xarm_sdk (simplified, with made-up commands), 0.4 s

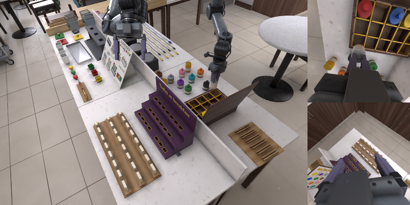R 571 -180 508, 65 0 -76, 0 -100 0, 94. L 282 244 153, 0 0 -100, 56 -83 0, 16. Base. Camera 1192 -8 922, -67 -10 -73, -8 99 -6
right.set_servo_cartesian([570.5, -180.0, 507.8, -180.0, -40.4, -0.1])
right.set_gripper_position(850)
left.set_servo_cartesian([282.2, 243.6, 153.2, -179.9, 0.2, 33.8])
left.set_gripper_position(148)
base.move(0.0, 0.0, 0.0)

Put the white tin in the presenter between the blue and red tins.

right.set_servo_cartesian([570.7, -180.0, 507.9, -179.9, -40.3, -0.1])
left.set_servo_cartesian([377.9, 266.0, 149.8, -179.9, 0.0, 33.8])
left.set_gripper_position(0)
